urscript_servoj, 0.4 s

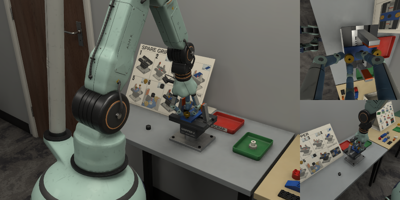R joints -18 15 128 -7 21 40, 382 125 932, 17 5 -99, 95 -28 15, 33, tips 0 -25 147, 21 12 147, -21 12 146. Torso joints 280. Base. Camera -366 -781 1562, 48 75 -44, 83 -55 -3
servoj([-0.3081, 0.2569, 2.2300, -0.1245, 0.3580, 0.6922])
rq_move(196)
set_thumb([0.000, -0.025, 0.147])
set_index([0.021, 0.012, 0.147])
set_middle([-0.021, 0.012, 0.146])
set_torso([0.280])
set_base([0.000, 0.000, 0.0000])

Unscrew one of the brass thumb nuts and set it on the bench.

servoj([-0.3078, 0.2637, 2.2300, -0.1243, 0.3526, 1.6324])
rq_move(197)
set_thumb([0.000, -0.024, 0.147])
set_index([0.021, 0.011, 0.146])
